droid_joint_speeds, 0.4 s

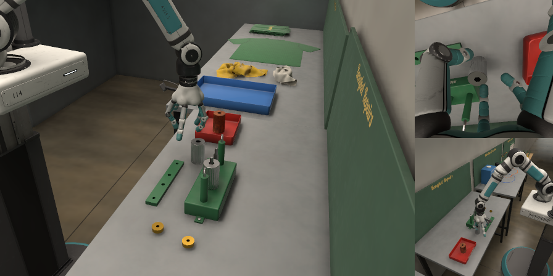R joints -42 44 105 0 31 11, 445 344 122, 0 -1 -100, 85 52 -1, 63, tips 0 -39 146, 112 -36 129, 23 32 147, -23 32 147, -113 -37 129. Torso joints 855. Base. Camera 909 -592 676, -33 80 -50, 92 40 3

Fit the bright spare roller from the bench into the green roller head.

[0.04, 0.02, -0.03, 0.02, 0.01, 0.35, 0.60, 0.000, 0.000, 0.000, 0.000, 0.000, 0.000, 0.000, 0.000, 0.000, 0.000, 0.000, 0.000, 0.000, 0.000, 0.000, 0.000, 0.000, 0.000, 0.000]
